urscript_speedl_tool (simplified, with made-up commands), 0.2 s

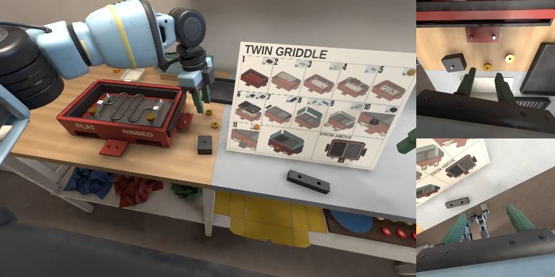R 393 237 162, 0 100 1, 91 0 -41, 80. L -14 332 415, 17 98 -5, 39 -2 92, 40. Base. Head 10 50. Camera 432, 0 77 64, 100 0 0

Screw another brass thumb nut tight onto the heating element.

right: speedl(in_tool([0.000, 0.000, 0.000, 0.00, 0.00, 0.00]), a=5)
right: rq_move(69)
left: speedl(in_tool([-0.082, 0.040, 0.119, -0.06, -0.04, -0.69]), a=5)
left: rq_move(162)
set_base([0.000, 0.000, 0.00])
set_head([0.00, 0.00])
